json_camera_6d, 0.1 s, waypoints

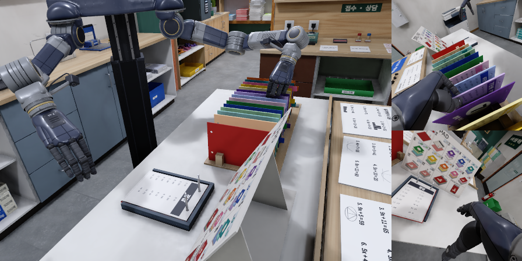R -288 79 669, 6 87 49, 77 27 -58, 96, tips 15 -12 123, 21 106 124, 4 106 125, -13 107 122, -28 104 102. L 280 -131 1052, -18 80 57, 42 -46 78, 0, tips 15 -39 124, 17 -54 125, 7 -43 74, -10 -40 65, -21 -39 59. Base. Camera 562, -6 -87 -48
{"right": {"position": [-0.288, 0.079, 0.669], "rotation": [0.637, -0.411, 0.652, 0.768, 0.269, -0.581], "gripper": 0.096, "thumb": [0.015, -0.012, 0.123], "index": [0.021, 0.106, 0.124], "middle": [0.004, 0.106, 0.125], "ring": [-0.013, 0.107, 0.122], "little": [-0.028, 0.104, 0.102]}, "left": {"position": [0.280, -0.131, 1.052], "rotation": [-0.888, -0.385, 0.252, 0.422, -0.462, 0.780], "gripper": 0.000, "thumb": [0.015, -0.039, 0.124], "index": [0.017, -0.054, 0.125], "middle": [0.007, -0.043, 0.074], "ring": [-0.010, -0.040, 0.065], "little": [-0.021, -0.039, 0.059]}, "base": [0.000, 0.000, 0.000]}

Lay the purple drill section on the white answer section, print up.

{"right": {"position": [-0.289, 0.079, 0.669], "rotation": [0.637, -0.411, 0.652, 0.768, 0.269, -0.581], "gripper": 0.096, "thumb": [0.015, -0.012, 0.123], "index": [0.021, 0.106, 0.124], "middle": [0.004, 0.106, 0.125], "ring": [-0.013, 0.107, 0.122], "little": [-0.028, 0.104, 0.102]}, "left": {"position": [0.280, -0.132, 1.051], "rotation": [-0.889, -0.382, 0.252, 0.422, -0.469, 0.776], "gripper": 0.000, "thumb": [0.019, -0.068, 0.110], "index": [0.022, -0.024, 0.109], "middle": [0.007, -0.043, 0.071], "ring": [-0.010, -0.040, 0.063], "little": [-0.021, -0.039, 0.056]}, "base": [0.000, 0.000, 0.000]}
